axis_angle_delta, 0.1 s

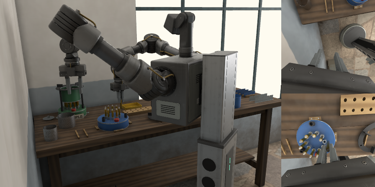R 533 -76 153, 0 -1 -100, -35 -94 1, 10. L 431 350 320, 0 0 -100, -80 -61 0, 41. Base. Camera -462 1057 582, 58 -78 -25, -81 -59 -3

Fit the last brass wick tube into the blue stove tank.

right position: -0.1 2.0 -1.3; rotation: 0.10 -0.16 -0.98 2.5; gripper: 0.0
left position: 0.0 0.0 0.0
base: 0.0 0.0 0.0
